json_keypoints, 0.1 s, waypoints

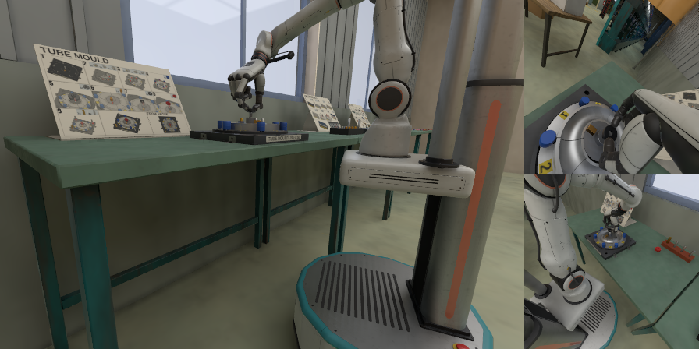R 518 77 919, 0 0 -100, 26 96 0, 15, tips 25 41 155, 25 91 156, 9 64 89, -14 61 79, -31 59 72. Base. Camera 161 920 888, 33 -92 -21, -94 -34 3
{"arm": {"points": [518.2, 77.3, 1039.2, 513.3, 60.4, 919.3, 522.4, 93.9, 919.2], "thumb": [24.5, 41.4, 155.3], "index": [24.5, 90.9, 155.9], "middle": [9.0, 63.9, 88.8], "ring": [-14.0, 61.2, 79.3], "little": [-31.2, 59.5, 72.2]}, "base": [0.0, 0.0, 0.000]}

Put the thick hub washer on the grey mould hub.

{"arm": {"points": [517.3, 76.6, 1031.4, 515.1, 67.1, 911.3, 520.5, 87.0, 911.5], "thumb": [26.0, 57.3, 148.9], "index": [26.6, 76.9, 149.9], "middle": [9.1, 64.0, 88.7], "ring": [-14.2, 61.6, 79.0], "little": [-30.3, 58.5, 72.8]}, "base": [-0.2, -0.8, 0.000]}
